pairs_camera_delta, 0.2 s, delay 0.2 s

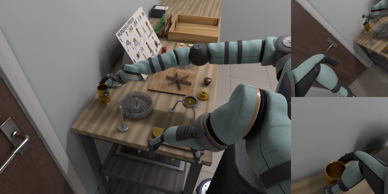R -204 -38 973, -58 74 34, -39 -62 68, 68, tips 13 -1 105, 20 80 106, 6 80 106. L 65 127 436, 2 73 68, 96 19 -22, 81, tips 13 10 103, 18 -89 104, 3 -90 105. Base. Camera 709, -2 -73 -68

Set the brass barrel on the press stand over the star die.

R: position x=-2 y=+3 z=+1 rotation rx=+0.1 ry=+0.0 rz=+0.2 grip=+1 thumb thumb_x=+0 thumb_y=+0 thumb_z=+0 index index_x=+0 index_y=+0 index_z=+0 middle middle_x=+0 middle_y=+0 middle_z=+0 | L: position x=+0 y=+0 z=+0
